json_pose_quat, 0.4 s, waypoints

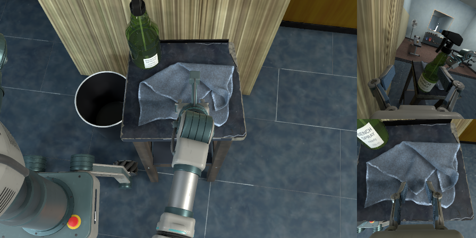R 498 203 794, 0 57 -82, 100 -1 0, 44. L 292 487 958, 98 -21 -7, -18 -95 27, 96. Camera 464 -155 1717, 0 33 -95, 100 -3 -1
{"right": {"position": [0.498, 0.203, 0.794], "rotation": [0.211, -0.679, -0.671, -0.210], "gripper": 0.044}, "left": {"position": [0.292, 0.487, 0.958], "rotation": [0.162, 0.732, 0.024, 0.662], "gripper": 0.096}}

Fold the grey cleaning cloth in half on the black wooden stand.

{"right": {"position": [0.499, 0.203, 0.789], "rotation": [0.210, -0.680, -0.670, -0.213]}, "left": {"position": [0.292, 0.486, 0.958], "rotation": [0.162, 0.731, 0.024, 0.662]}}
